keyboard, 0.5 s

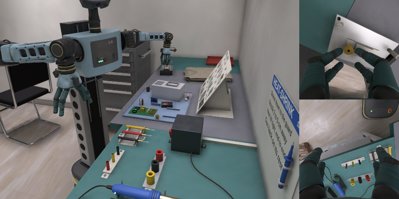R -304 382 792, 0 100 0, 60 0 80, 112, tips 19 -66 131, 19 66 131, -19 66 131, -19 -66 131. L 118 533 1897, -11 99 -4, 27 -1 -96, 26, tips 18 21 131, 19 -21 131, -19 -21 131, -19 21 131. Base. Camera 602, -1 42 91, 100 2 0

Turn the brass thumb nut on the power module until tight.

L> d13 r4 s11 q56 j1 z2 thumb 0 0 -1
